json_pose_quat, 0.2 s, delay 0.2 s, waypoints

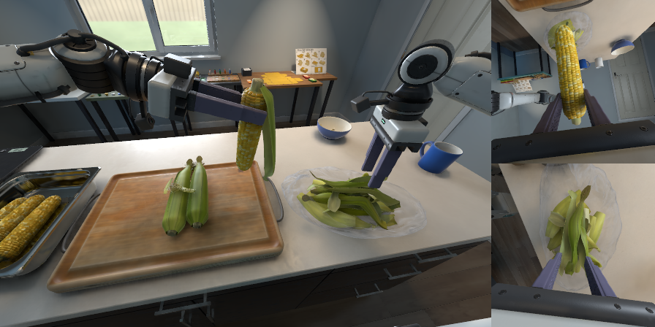R 397 -408 134, -6 -9 -99, 90 -44 -2, 53. L 449 -100 317, -9 -95 -31, 100 -10 0, 46. Base. Head -12 41. Camera 152 -18 453, 74 -16 -66, -21 -98 0
{"right": {"position": [0.397, -0.408, 0.134], "rotation": [0.021, 0.846, 0.530, -0.051], "gripper": 0.053}, "left": {"position": [0.449, -0.100, 0.317], "rotation": [0.395, 0.600, 0.544, -0.433], "gripper": 0.046}, "base": [0.000, 0.000, 0.000], "head": [-0.208, 0.716]}

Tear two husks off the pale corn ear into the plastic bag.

{"right": {"position": [0.401, -0.390, 0.181], "rotation": [-0.080, 0.826, 0.555, 0.061], "gripper": 0.074}, "left": {"position": [0.450, -0.100, 0.318], "gripper": 0.037}, "base": [0.000, 0.000, 0.001], "head": [-0.210, 0.716]}
